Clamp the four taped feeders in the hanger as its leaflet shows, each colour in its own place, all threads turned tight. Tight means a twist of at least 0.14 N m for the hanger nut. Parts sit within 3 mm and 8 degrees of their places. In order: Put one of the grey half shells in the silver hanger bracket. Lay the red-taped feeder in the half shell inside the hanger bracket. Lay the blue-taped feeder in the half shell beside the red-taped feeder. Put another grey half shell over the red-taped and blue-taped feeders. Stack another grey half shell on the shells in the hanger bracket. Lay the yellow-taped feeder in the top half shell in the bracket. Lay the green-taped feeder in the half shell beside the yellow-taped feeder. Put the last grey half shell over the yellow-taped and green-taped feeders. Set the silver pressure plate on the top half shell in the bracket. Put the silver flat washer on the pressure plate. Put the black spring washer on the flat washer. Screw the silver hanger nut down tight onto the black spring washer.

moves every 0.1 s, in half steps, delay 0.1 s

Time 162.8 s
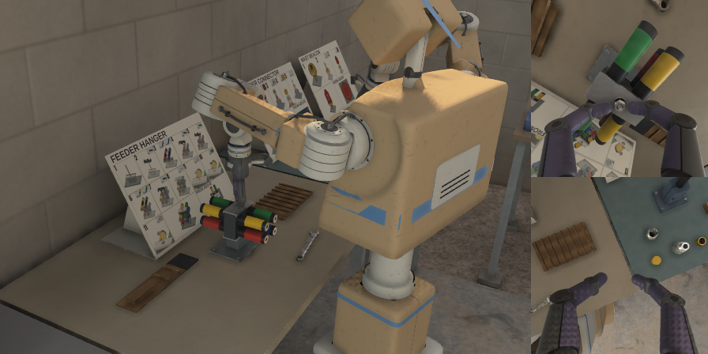C525 R580662695480594527580500560034t500474646i500525646e645584683 L491691612501600500518500402020t500518630i500482631e480600564

hold
Li500505500
Lt500497500i500505500
Lt500502500i500505500
Lt500500499i500503498
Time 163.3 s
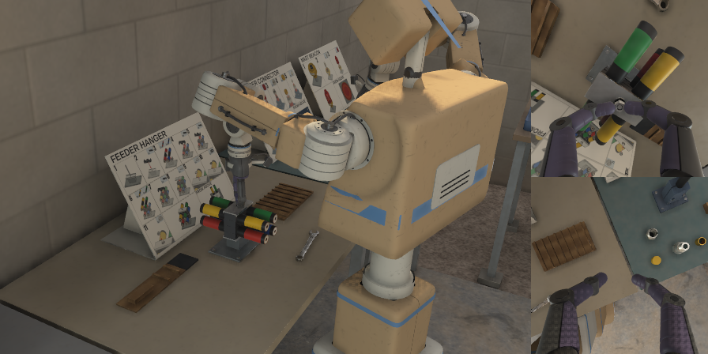C525 R580662695480594527580500560034t500474646i500525646e645584683 L491691612501600500518500402010t500514630i500488631e480600564

Lt500496497i500508495
Lt500492495i500512492
L502498496502508501500t500492495
L502498496502548501500t500492496i500513493
L502498496500592500500
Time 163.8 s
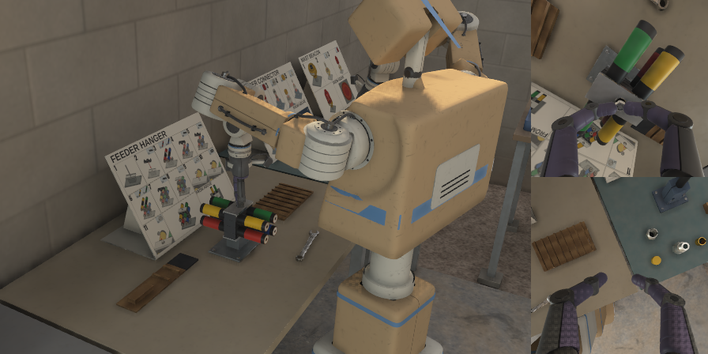C525 R580662695480594527580500560034t500474646i500525646e645584683 L491691612500600500512500401008t500513629i500489630e480600564

L502498496499616502500t500492496e513476509
L502498496500620500500
L502500496500620500500
L502500496500622500500e516474508
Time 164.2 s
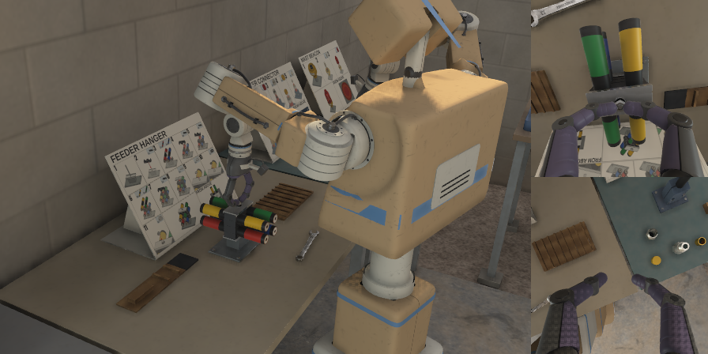C525 R580662695480594527580500560034t500474646i500525646e645584683 L491691612500600500436500423008t500513629i500489630e482595564

L502498496502620501500
L502500496502622501500
L502500496500620500500e505494503
L502498496500618500500e501504503
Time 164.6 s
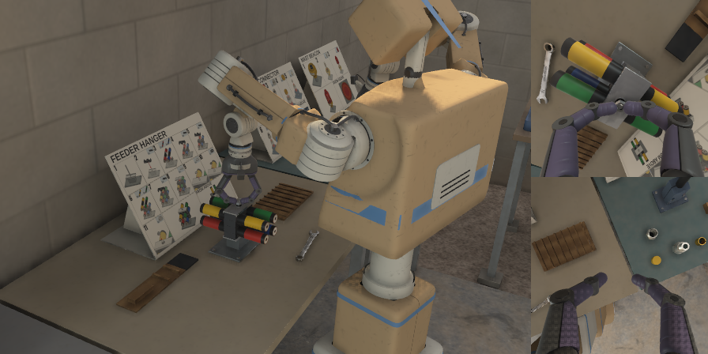C525 R580662695480594527580500560034t500474646i500525646e645584683 L491691612500600501400500499008t500513629i500489630e485590565

L501500498500622500500e499508502
L501500498500622500500e503504504
L501500498502622501500e503502504
L501500498502624501500e501504503
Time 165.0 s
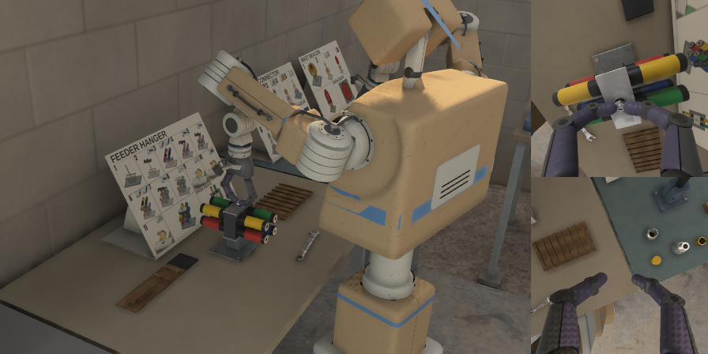C525 R580662695480594527580500560034t500474646i500525646e645584683 L491691612500600500435500576008t500513629i500489630e485590565

L501500498500622500500e501506503
L501500498500622500500e503504504
L501500498502622501500e501504503
L502500496502620501500e499506502
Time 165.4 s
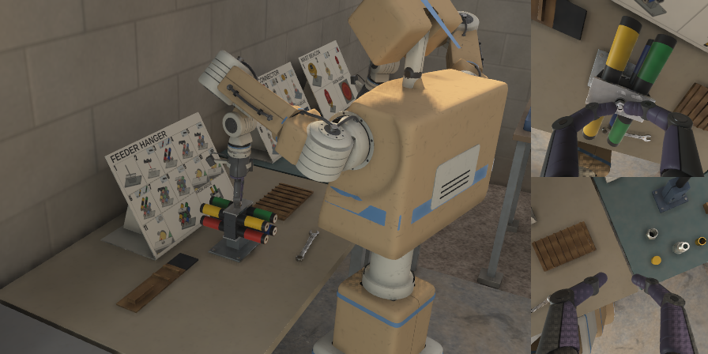C525 R580662695480594527580500560034t500474646i500525646e645584683 L491691612500600500517500599008t500513629i500489630e485590565

L502500496500618500500e499506502
L502500496500622500500e501504503
L504500497500622500500e501506503
L502500496500624500500
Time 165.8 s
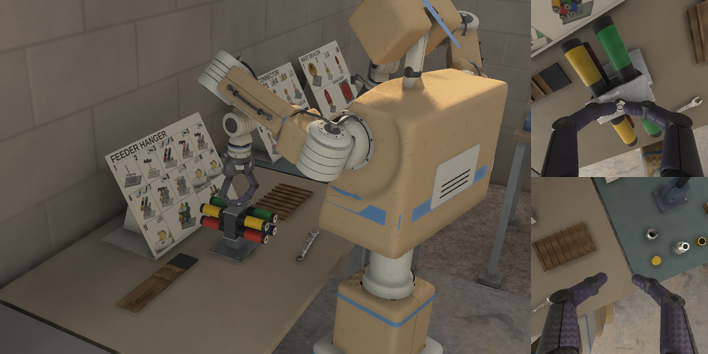C525 R580662695480594527580500560034t500474646i500525646e645584683 L491691612500600500586500551008t500513629i500489630e485590565

L502500496500622500500
L502500496500612500500
L502498496500570500500
L502498496500526500500
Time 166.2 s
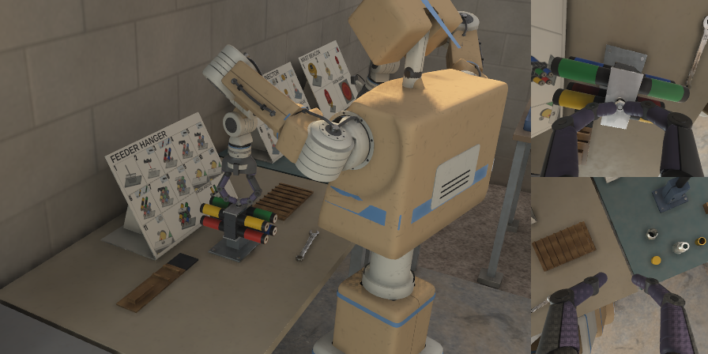C525 R580662695480594527580500560034t500474646i500525646e645584683 L491691612500600500596500472008t500513629i500489630e487587566

Li500514492
hold
Lt500494497i500511494
Lt500498499i500504498
Lt500501500i500499500
Lt500504500i500497500
Lt500506501i500495500
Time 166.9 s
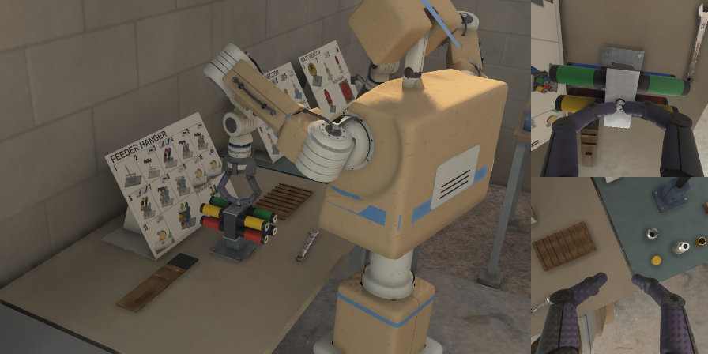C525 R580662695480594527580500560034t500474646i500525646e645584683 L491691612500600500595500468008t500513629i500488631e488587567

Li500494500
Lt500502500
Li500498500
L499498497500494500500
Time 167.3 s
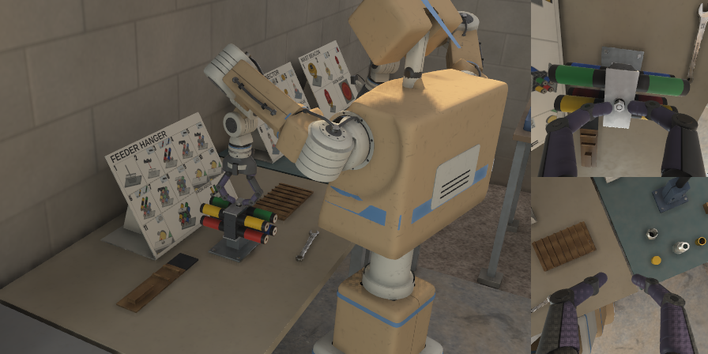C525 R580662695480594527580500560034t500474646i500525646e645584683 L491691612500600500595500468020t500519630i500483631e488587567

L499498497500452500500
L500498496502408501500
L500498496502384501500
L500498496501380498500
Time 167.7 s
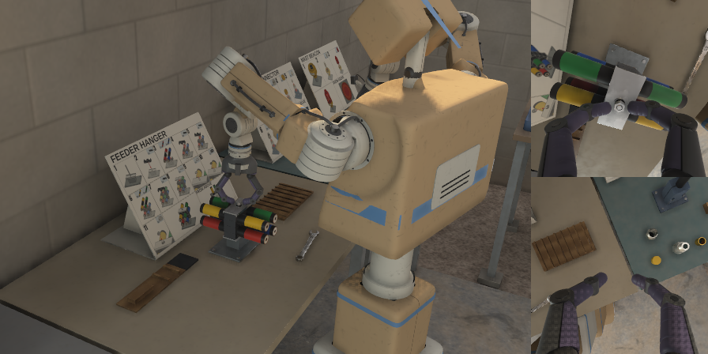C525 R580662695480594527580500560034t500474646i500525646e645584683 L491691612500600500600500500020t500518630i500482631e486589566

L500498496501378498500
L502498496500380500500
L502498496500380500500
L502498496500376500500
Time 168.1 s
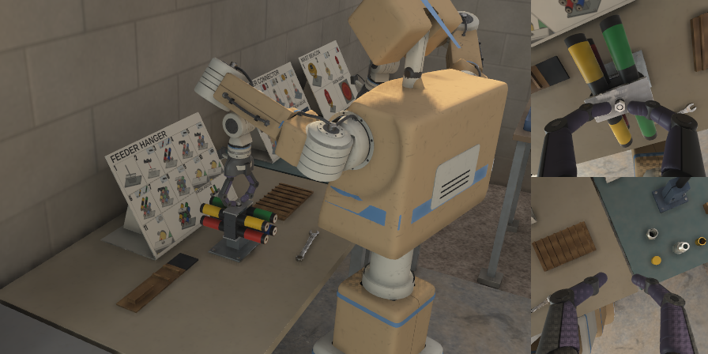C525 R580662695480594527580500560034t500474646i500525646e645584683 L491691612500600500565500576020t500518630i500482631e482594564

L500498496500380500500
L500498496500380500500
L502498496500380500500e499510502
L502498496500376500500e505506507
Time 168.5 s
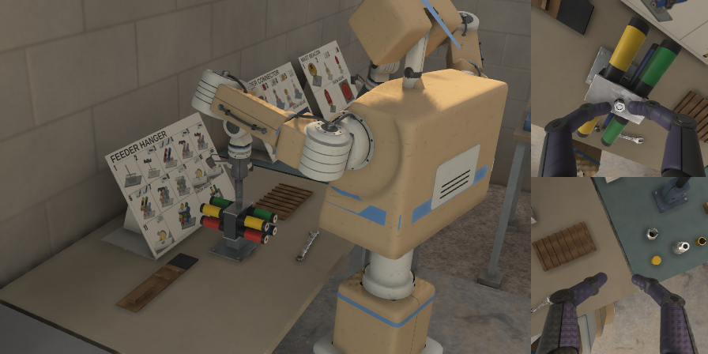C525 R580662695480594527580500560034t500474646i500525646e645584683 L491691612500600501483499599020t500518630i500482631e480600563

L501496498500376500500e507502508
L501498498500378500500e503502504
L502498496501378498500e504500504
L502498496501378498500e504498504
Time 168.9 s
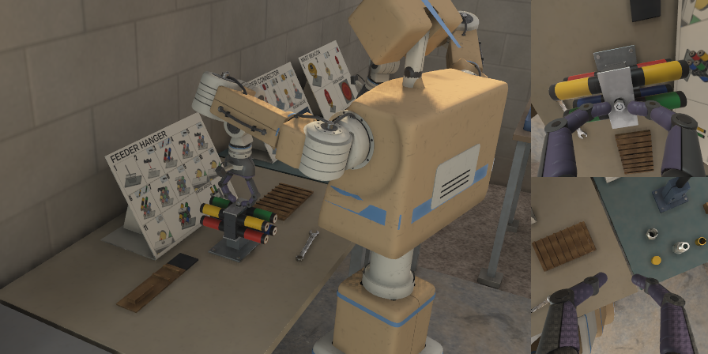C525 R580662695480594527580500560034t500474646i500525646e645584683 L491691612500600500413500550020t500518630i500482631e480600564

L500498496500376500500e504498504
L501498498500380500500e503502504
L501496498500378500500e503502504
L499496497501378498500e503506504
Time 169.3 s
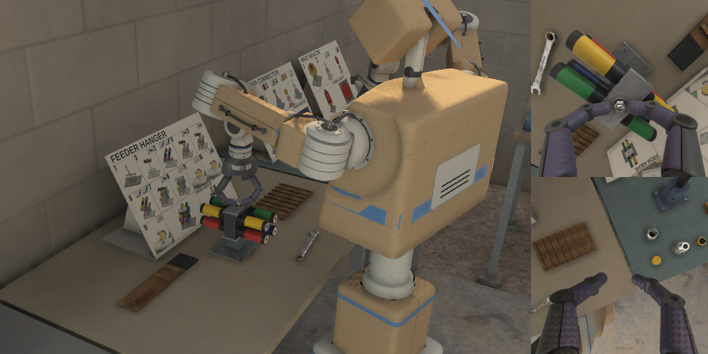C525 R580662695480594527580500560034t500474646i500525646e645584683 L491691612500600500406500466020t500518630i500482631e480600564

L499498497500380500500e503502504
L500498496500376500500e503504504
L500498496500380500500e503504504
L500498496501384498500e500502500
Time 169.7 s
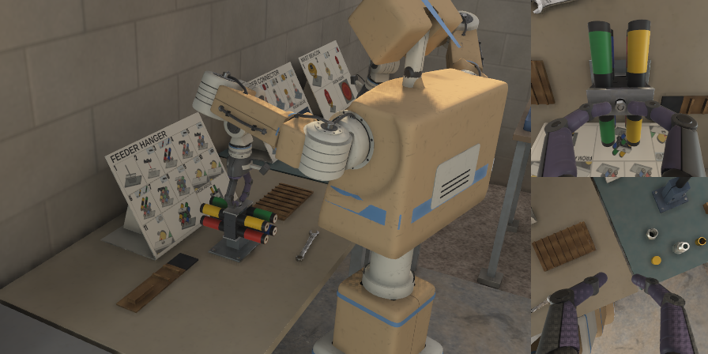C525 R580662695480594527580500560034t500474646i500525646e645584683 L491691613500600500466500406020t500518630i500482631e481600564

L499498497501426498500
L500498496500470500500
hold
hold
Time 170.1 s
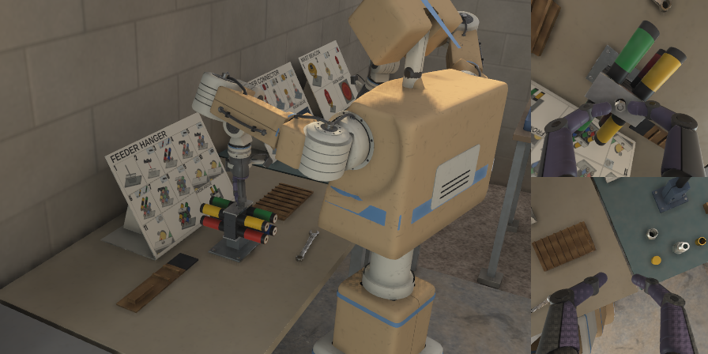C525 R580662695480594527580500560034t500474646i500525646e645584683 L491691612500600500520500402020t500518630i500482631e480600564

Lt500495501i500505500
hold
Lt500495500i500505500
Lt500496500i500505500
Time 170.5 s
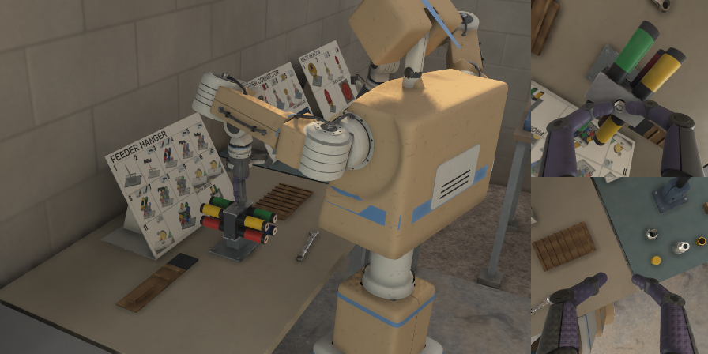C525 R580662695480594527580500560034t500474646i500525646e645584683 L491691612500600500520500402014t500515630i500485631e480600564

Lt500502500i500505500
Lt500500499i500503498
Lt500496496i500508494
Lt500491494i500512491
L500496496502508501500
L502496496502548501500t500492496i500513493
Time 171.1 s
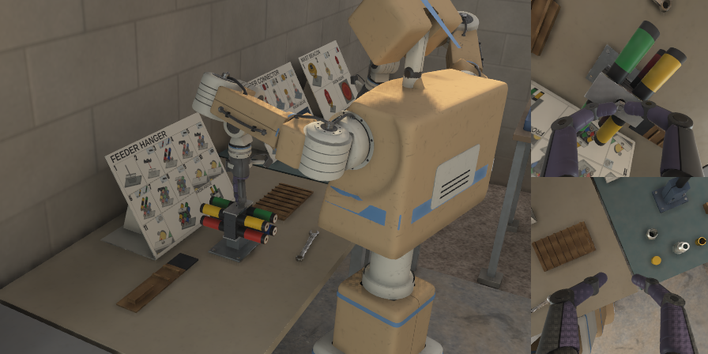C525 R580662695480594527580500560034t500474646i500525646e645584683 L491691612500600500520500402008t500513629i500489630e480600564

L502496496500592500500
L502498496500618500500e513474509
L502498496500622500500
L502498496500620500500t500491496
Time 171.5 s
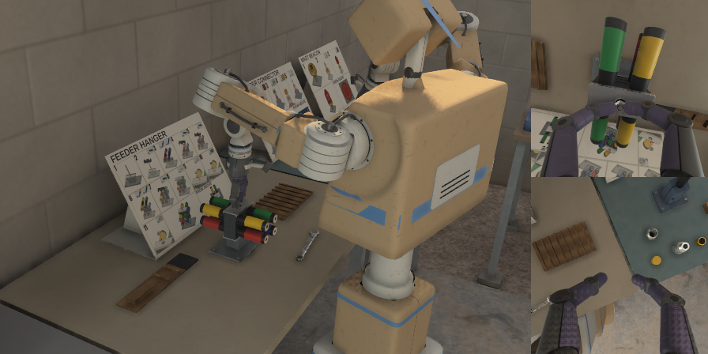C525 R580662695480594527580500560034t500474646i500525646e645584683 L491691612500600500466500406008t500513629i500489630e481597564

L502498496500622500500
L501498498500622500500
L501498498502624501500
L501498498502620501500
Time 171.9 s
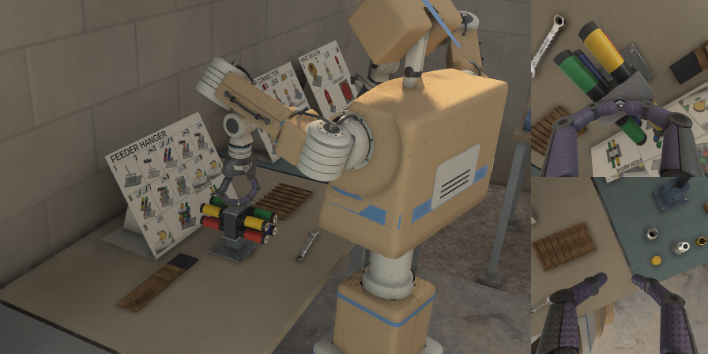C525 R580662695480594527580500560034t500474646i500525646e645584683 L491691612500600500406500466008t500513630i500489630e484592565

L501498498500620500500e506498505
L501498498500622500500e503504504
L501500498500622500500e503502504
L502500496502622501500e501504503
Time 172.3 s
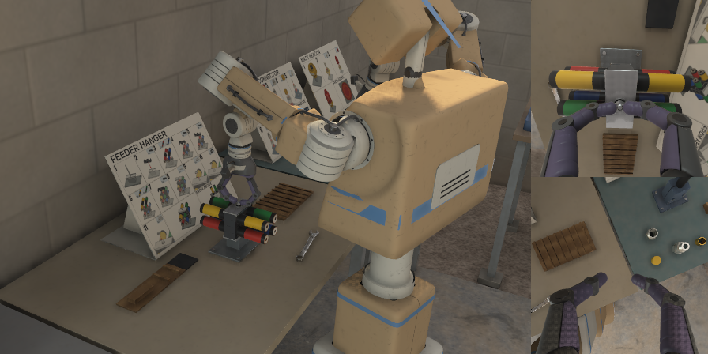C525 R580662695480594527580500560034t500474646i500525646e645584683 L491691612500600500413500550008t500513630i500489630e485590565

L502498496502620501500e499506502
L502498496500622500500
L501500498500624500500e503504504
L504500497502622501500e497510501
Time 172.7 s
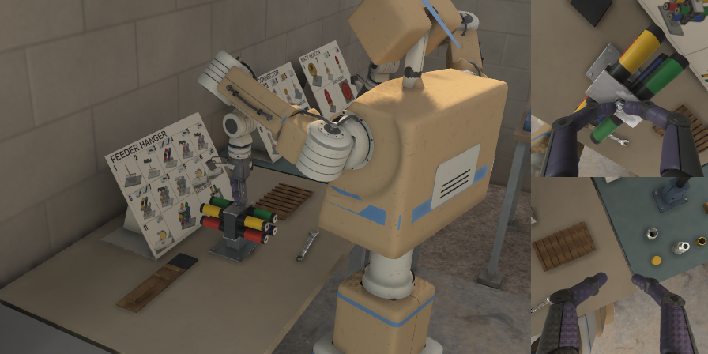C525 R580662695480594527580500560034t500474646i500525646e645584683 L491691612500600500482500598008t500513630i500489630e485590566

L502498496502622501500e499506502
L502500496500622500500e503502504
L502500496500624500500e504506506
L502500496500624500500e497510501
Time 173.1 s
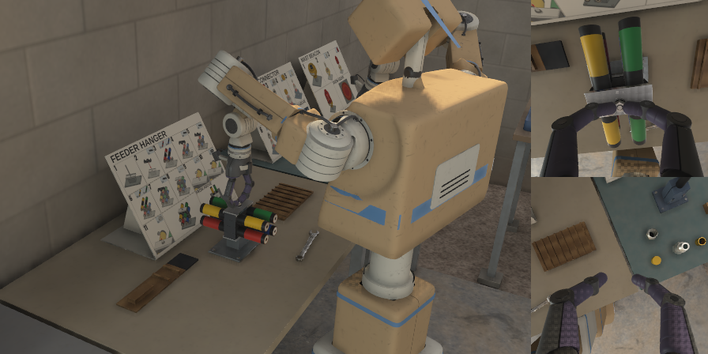C525 R580662695480594527580500560034t500474646i500525646e645584683 L491691612500600500564500577008t500512630i500488630e485590565

L502500496500622500500
L502500496500620500500
L502500496500614500500
L502498496500572500500
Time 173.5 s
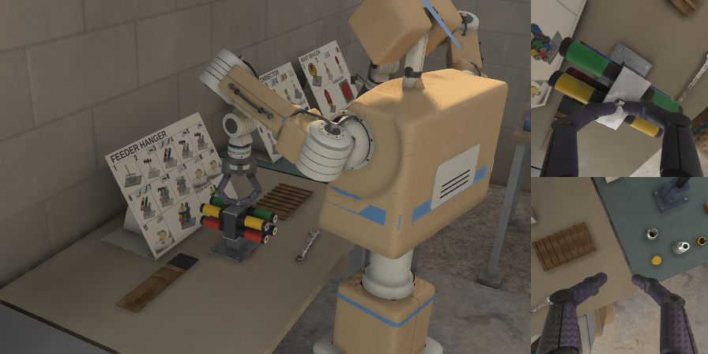C525 R580662695480594527580500560034t500474646i500525646e645584683 L491691612500600500600500499008t500512630i500488630e486589566

L502498496500530500500
hold
hold
Lt500494496i500511494
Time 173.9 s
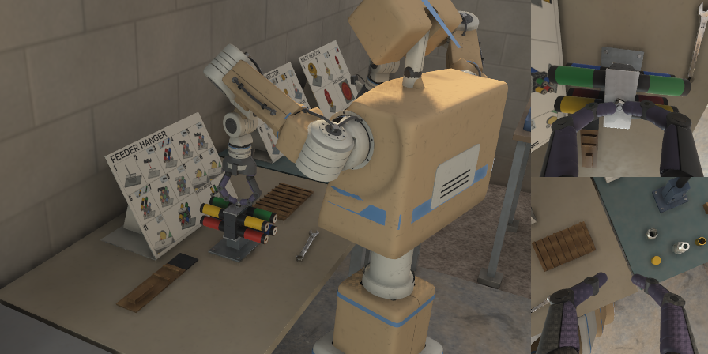C525 R580662695480594527580500560034t500474646i500525646e645584683 L491691612500600500594500467008t500512630i500488630e487587567

Lt500498499i500504498
Lt500501500i500499500
Lt500504500i500497500
Lt500506500i500495500
Lt500506500i500495500
L499498497t500503500i500496500
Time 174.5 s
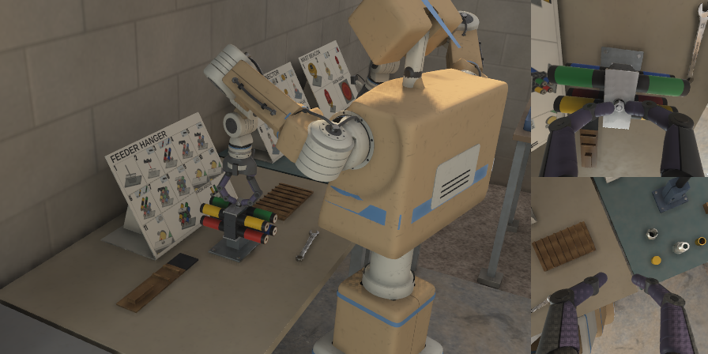C525 R580662695480594527580500560034t500474646i500525646e645584683 L491691612500600500594500467014t500516630i500485631e487587567

Li500498500
L499498497502492501500
L500498496502450501500
L500498496500406500500
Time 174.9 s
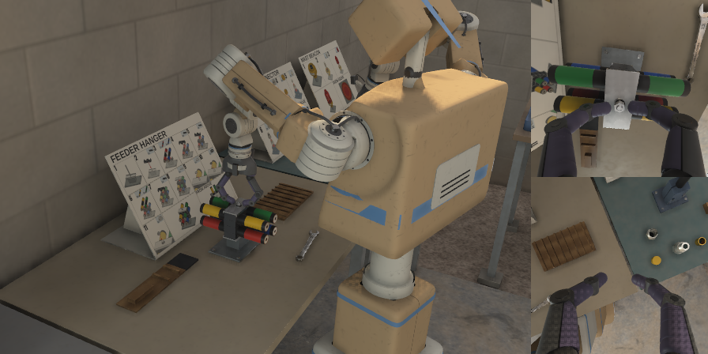C525 R580662695480594527580500560034t500474646i500525646e645584683 L491691612500600500595500469021t500519630i500482631e487587567

L500498496501384498500
L499498497500382500500
L500496496500378500500
L502496496500378500500
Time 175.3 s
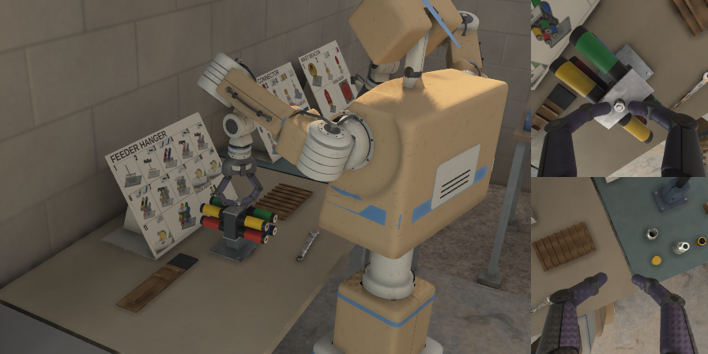C525 R580662695480594527580500560034t500474646i500525646e645584683 L491691612500600500591500542021t500519630i500482631e484592565

L500498496500378500500
L500498496500378500500
L502498496500378500500
L502498496500378500500
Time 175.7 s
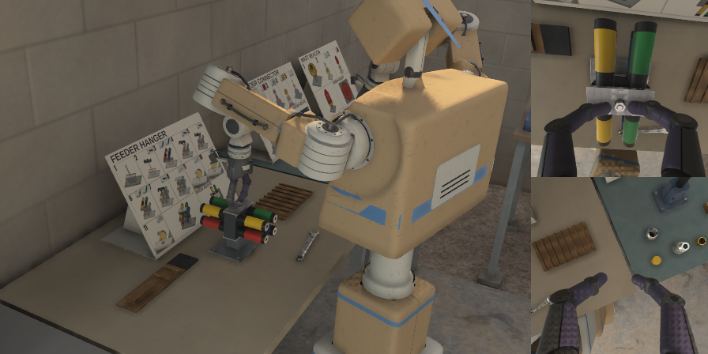C525 R580662695480594527580500560034t500474646i500525646e645584683 L491691612500600500526500597021t500519630i500482631e481597564

L502498496500378500500e499512502
L502498496500378500500e504498504
L502498496500378500500
L501498498500378500500e503500504
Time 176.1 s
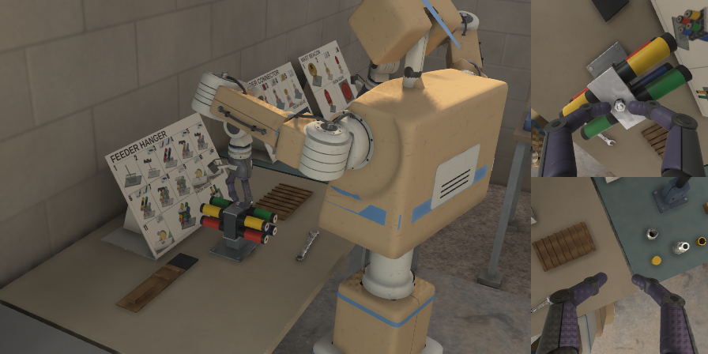C525 R580662695480594527580500560034t500474646i500525646e645584683 L491691612500600500443500582021t500519630i500482631e480600564

L499498497500378500500
L501496498500378500500e504498504
L502498496500380500500e504500504
L502498496500380500500e504500504
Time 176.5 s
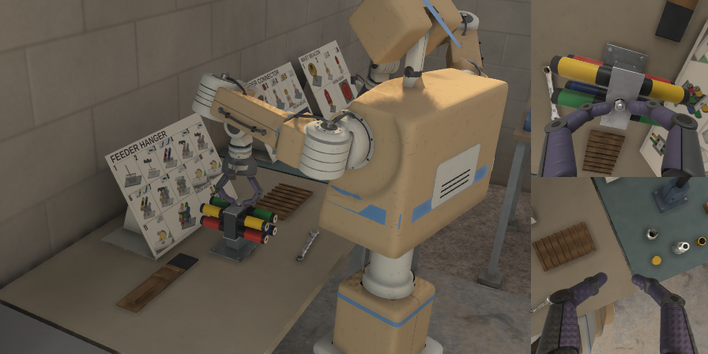C525 R580662695480594527580500560034t500474646i500525646e645584683 L491691612500600500400500508021t500519630i500482631e480600564

L500498496500376500500e503502504
L499498497501378498500e498504499
L499498497503380499500e500502500
L499498497500378500500e503504504
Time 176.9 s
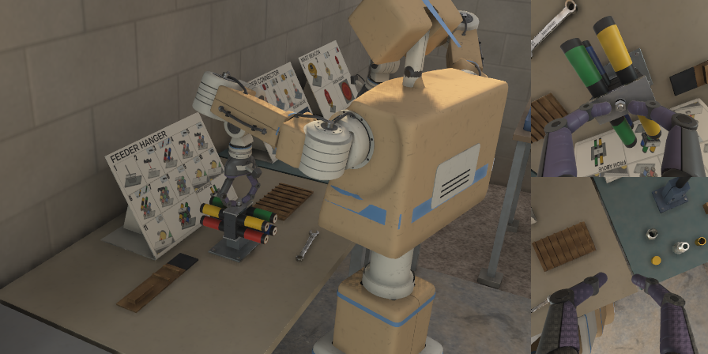C525 R580662695480594527580500560034t500474646i500525646e645584683 L491691612500600500429500430021t500519630i500482631e480600564

L499496497500380500500e503502504
L500498496500386500500e504498504
L500498496500428500500
L500496496500470500500
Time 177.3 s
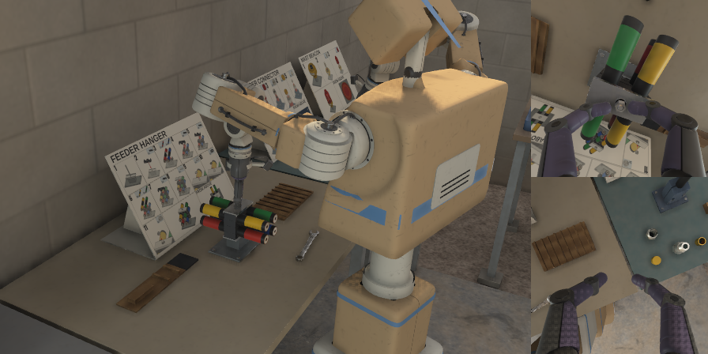C525 R580662695480594527580500560034t500474646i500525646e645584683 L491691613500600500506500400021t500519630i500482631e480600564

hold
hold
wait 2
L502498496t500494500i500505500
hold
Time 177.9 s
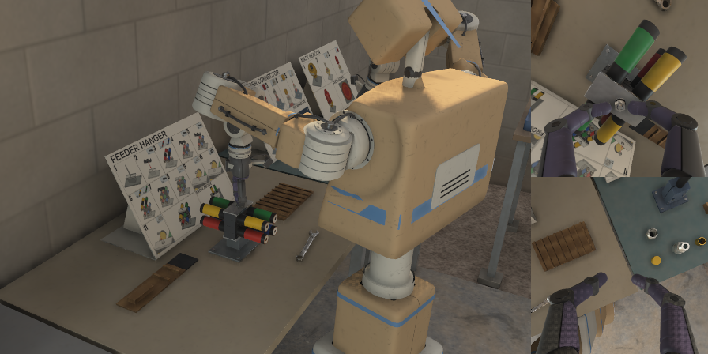C525 R580662695480594527580500560034t500474646i500525646e645584683 L491691612500600500519500402021t500519630i500482631e480600564

Li500505500
Lt500499500i500505500
Lt500503500i500505500
Lt500501499i500501499
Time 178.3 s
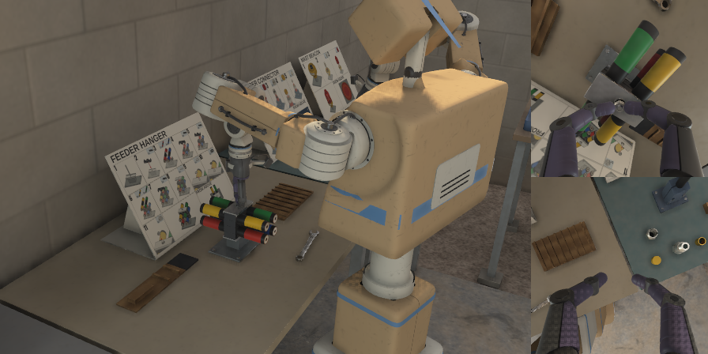C525 R580662695480594527580500560034t500474646i500525646e645584683 L491691612500600500519500402010t500514630i500487631e480600564

Lt500497498i500505497
L500498496t500493496i500510493
Lt500491496i500513492
Lt500493496
L500498496500526500500t500492496i500513492e504488502
L502498496500572500500
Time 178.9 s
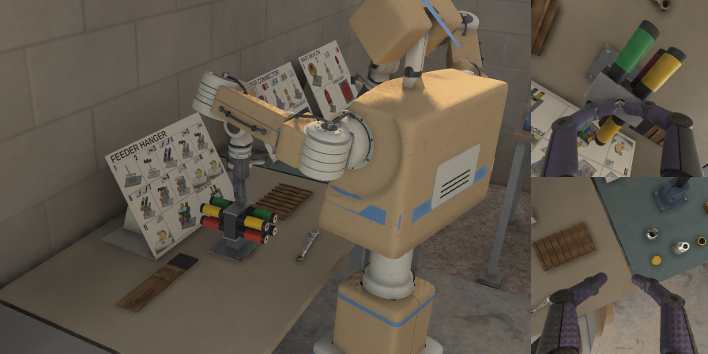C525 R580662695480594527580500560034t500474646i500525646e645584683 L491691612500600500519500402008t500513629i500489630e481600564

L502498496500608500500
L502498496500620500500i500514492
L501498498500622500500e514474507
L501498498500622500500
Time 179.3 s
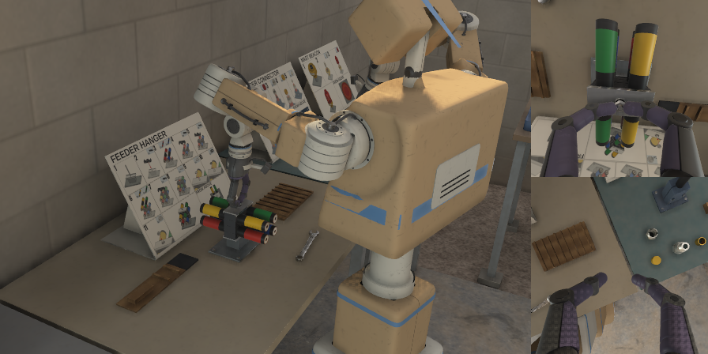C525 R580662695480594527580500560034t500474646i500525646e645584683 L491691612500600500456500410008t500513629i500489630e482596565

L502500496500624500500
L501500498500622500500
L501498498500624500500e507492504
L501498498500620500500
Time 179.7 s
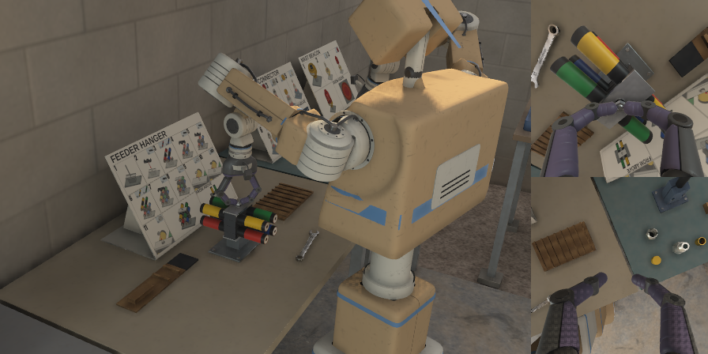C525 R580662695480594527580500560034t500474646i500525646e645584683 L491691612500600500403500477008t500513629i500489630e485591566

L501500498500622500500e498504499
L501500498502620501500e497508501
L501500498501622498500e498502499
L501500498500620500500e501504503
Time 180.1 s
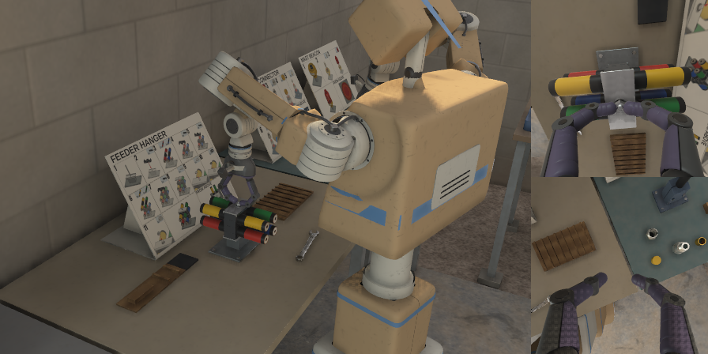C525 R580662695480594527580500560034t500474646i500525646e645584683 L491691612500600500420500560008t500513629i500489630e485591566

L501500498500622500500e501506503
L501500498500620500500e501504503
L501500498500624500500e501504503
L503500499502624501500e499506502
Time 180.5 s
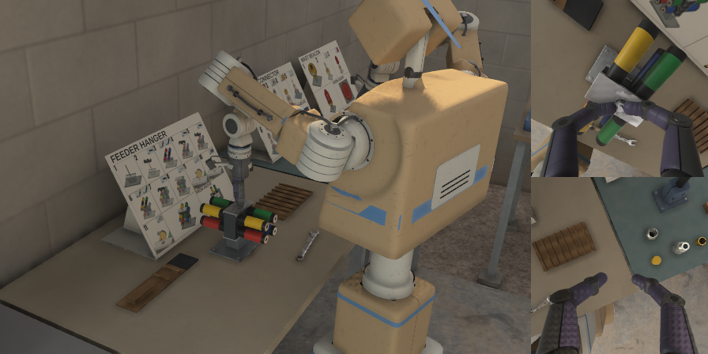C525 R580662695480594527580500560034t500474646i500525646e645584683 L491691612500600500494500600008t500513629i500489630e485590566

L504500497502624501500e501506503
L502500496500622500500e503502504
L502500496500620500500e503502504
L502500496500620500500e501506503
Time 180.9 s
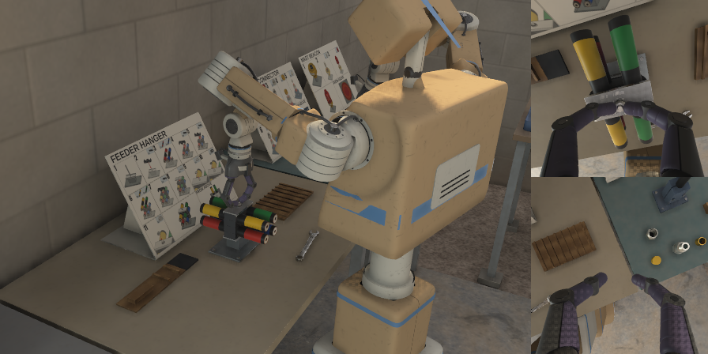C525 R580662695480594527580500560034t500474646i500525646e645584683 L491691612500600500573500568008t500513629i500489630e485590566

L502500496500622500500e503504504
L502500496500622500500
L502498496500596500500
L502498496500548500500
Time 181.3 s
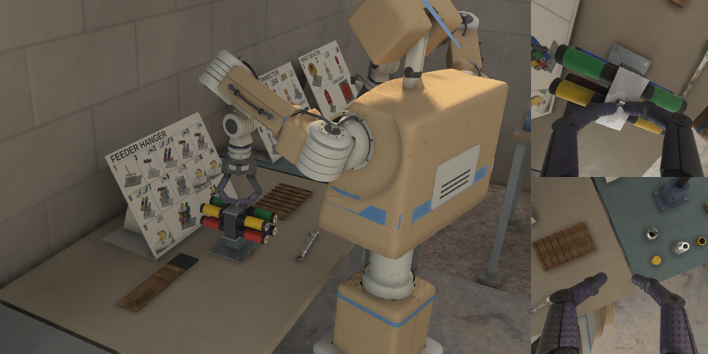C525 R580662695480594527580500560034t500474646i500525646e645584683 L491691612500600500599500487008t500513629i500489630e485589566

hold
hold
hold
Lt500496498i500507496
Lt500500499i500501500
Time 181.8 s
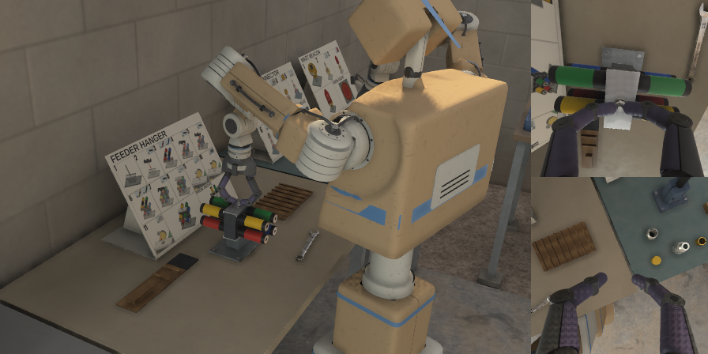C525 R580662695480594527580500560034t500474646i500525646e645584683 L491691612500600500594500467008t500513629i500489630e486588566

Lt500502500i500498500
Lt500505500i500496500
Lt500505501i500496500
Lt500503500
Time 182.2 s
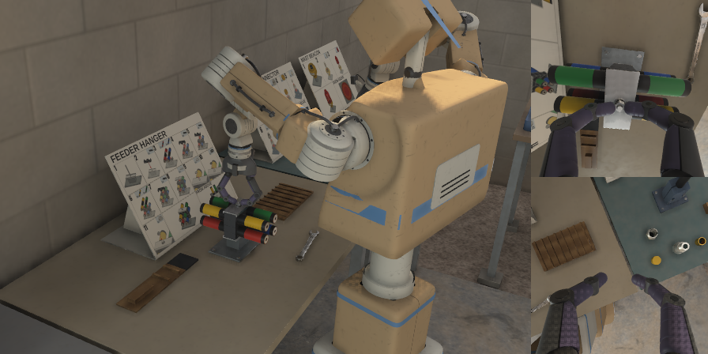C525 R580662695480594527580500560034t500474646i500525646e645584683 L491691612500600500594500467012t500515629i500487631e486588566

Lt500501500i500497500
hold
Lt500500501
hold
L499494497500476500500
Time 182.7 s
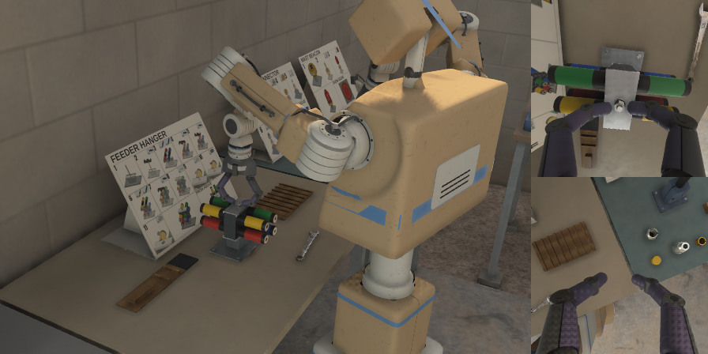C525 R580662695480594527580500560034t500474646i500525646e645584683 L491691612500600500594500467019t500518630i500483631e486588566

L500486496500432500500
L500480496500398500500
L500478496500384500500
L500478496500382500500
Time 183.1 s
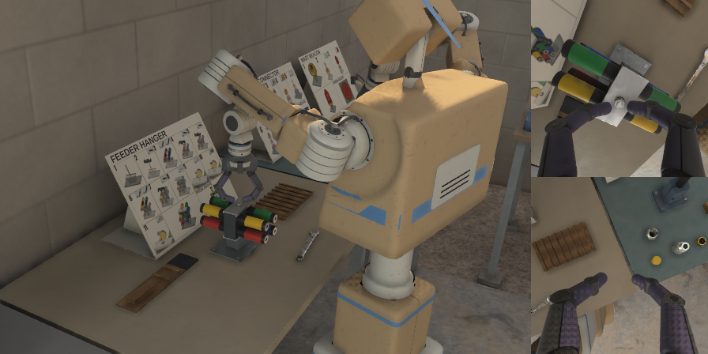C525 R580662695480594527580500560034t500474646i500525646e645584683 L491689612500600500598500519019t500518630i500483631e485589565

L502478496500384500500
L502482496500382500500
L502490496500386500500
L502496496500384500500
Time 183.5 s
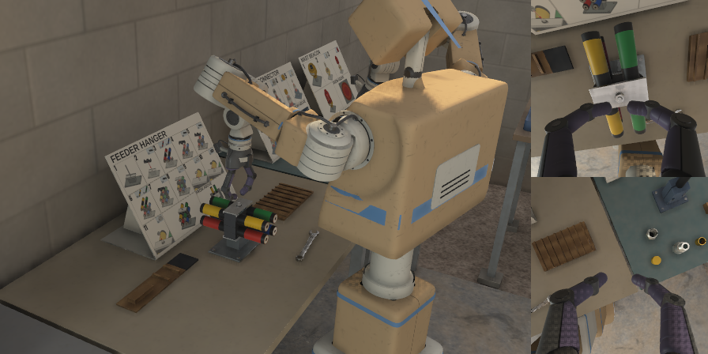C525 R580662695480594527580500560034t500474646i500525646e645584683 L491685612500600500551500586019t500518630i500482631e482592563

L500498496500384500500e494518499
L500498496500408500500e501504503
L502498496500454500500
hold
